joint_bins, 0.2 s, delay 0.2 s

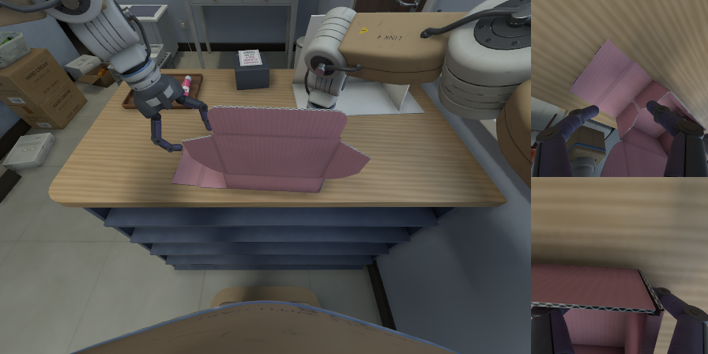R joints 103 -3 -121 53 -69 28 -118, 491 -115 860, 0 3 -100, -5 -100 -3, 48, tips 0 -32 130, 0 32 131. L joints 114 26 -108 85 -69 27 -77, 460 173 960, 2 -27 -96, 64 -73 22, 68, tips 0 48 146, 0 -37 139. Torso joints 452. Base. Head 0 54. Camera 98 1 1311, 58 0 -82, 0 -100 0

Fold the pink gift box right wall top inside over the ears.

128 128 128 128 128 128 128 94 128 129 128 128 128 128 126 129 118 132 135 122 90 92 128 122 121 128 128 128 128 128 128 128 128 128
